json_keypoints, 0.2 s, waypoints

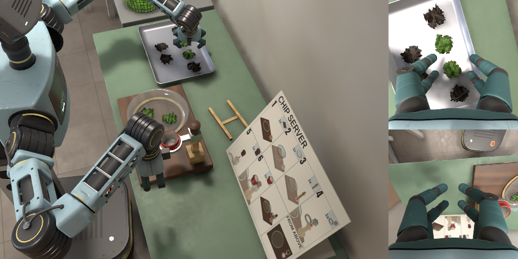R 362 -300 200, 0 1 -100, -12 99 1, 18, tips 19 -17 131, 19 17 131, -19 17 131, -19 -17 131. L 545 354 66, 6 46 -89, 99 -14 0, 58, tips 19 37 131, 19 -37 131, -19 -37 131, -19 37 131. Base. Camera 394 -864 1200, 8 58 -81, 99 -13 1
{"right": {"points": [361.9, -300.3, 320.1, 363.9, -318.6, 200.0, 359.5, -280.6, 200.2], "thumb": [18.9, -17.4, 130.6], "index": [18.6, 17.2, 131.2], "middle": [-18.6, 16.9, 130.9], "ring": [-18.6, -17.0, 130.7]}, "left": {"points": [537.2, 299.2, 172.2, 583.2, 348.9, 65.8, 506.4, 359.6, 65.9], "thumb": [18.6, 36.9, 131.3], "index": [18.6, -36.9, 131.2], "middle": [-18.6, -37.4, 131.4], "ring": [-18.6, 36.8, 131.4]}, "base": [0.0, 0.0, 0.000]}

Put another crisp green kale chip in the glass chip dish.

{"right": {"points": [361.8, -300.1, 320.2, 364.0, -318.4, 200.1, 359.5, -280.3, 200.3], "thumb": [18.9, -17.7, 130.5], "middle": [-18.6, 16.6, 130.6], "ring": [-18.6, -16.4, 130.8]}, "left": {"points": [536.3, 299.4, 155.5, 581.1, 347.8, 48.3, 506.1, 358.3, 48.5], "thumb": [18.6, 36.5, 131.3], "index": [18.6, -36.5, 131.2], "middle": [-18.6, -37.1, 131.4], "ring": [-18.6, 36.5, 131.4]}, "base": [0.0, 0.1, 0.000]}
